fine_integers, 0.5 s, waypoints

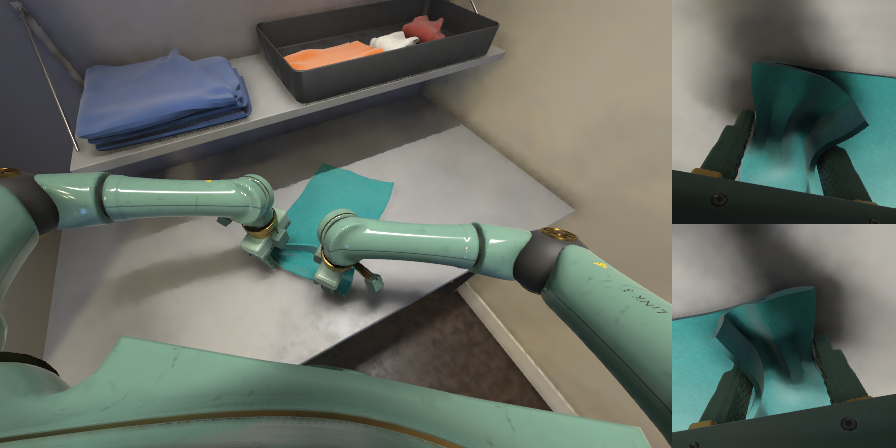R 351 54 19, 6 13 -99, -96 28 -2, 50. L 387 194 19, -1 -7 -100, 96 -28 1, 52. Base. Head 9 56. Camera 136 11 564, 55 8 -83, 15 -99 0
35069,5374,1929,-18065,24095,1000,5017,38746,19385,1924,24724,18505,-822,5162,0,0,0,1502,9794

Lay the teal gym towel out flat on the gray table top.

35333,5349,3062,-18583,25175,3750,5023,39016,19288,2840,25779,19650,-2833,5064,-3,7,0,1493,9779
